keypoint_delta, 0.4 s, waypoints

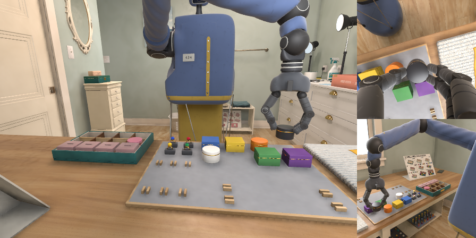R 356 198 627, 1 100 -1, 88 -1 -47, 46, tips 0 -34 176, 15 34 177, -15 34 178. Base. Camera 1059, -1 26 97, 100 2 0

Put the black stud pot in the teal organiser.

R416482511508499487485500505t500521494i500484496m500483496 B500500500
